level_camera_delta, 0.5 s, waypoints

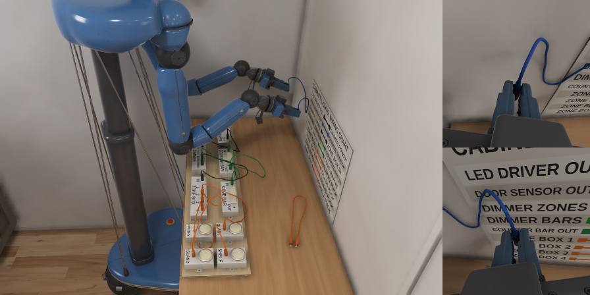R 316 801 1322, 89 41 22, 25 -3 -97, 10. L 305 799 1546, 93 35 -12, -14 3 -99, 10. Base. Camera 1059, 0 60 80, 100 -1 0

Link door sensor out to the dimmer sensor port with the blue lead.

R500500500500500499490 L500500500500500499490 B450513505
